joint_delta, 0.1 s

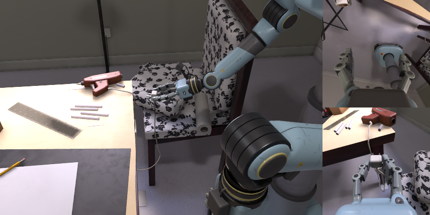R joints -15 11 62 -119 -26 -29, 361 -440 743, 82 -42 -38, -49 -86 -10, 30. L joints 26 0 88 0 -114 0, 500 241 974, 0 0 -100, 0 -100 0, 104. Torso joints 597. Camera 715 440 1495, -30 -70 -65, -92 39 1

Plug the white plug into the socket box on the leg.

R538539394251509699471 L500500500500501500500
